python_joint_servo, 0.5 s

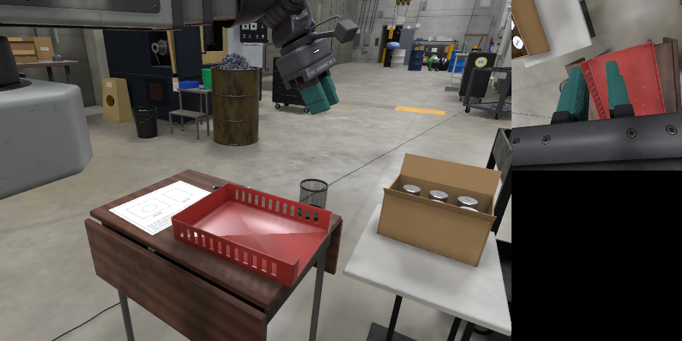R joints 25 26 26 -21 -71 -100, 488 -271 1081, 15 -44 -88, -96 15 -23, 22. Torso joints 773. Base. Camera -71 -461 1184, 80 47 -38, 51 -86 2
arm.servo_j([0.434, 0.026, 0.026, -0.367, -1.246, -1.741])
arm.gripper.move(0.022)
torso.move(0.773)
base.move(0.000, 0.000, 0.000)

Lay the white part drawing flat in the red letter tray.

arm.servo_j([0.124, 0.022, 0.022, -0.482, -1.126, -1.875])
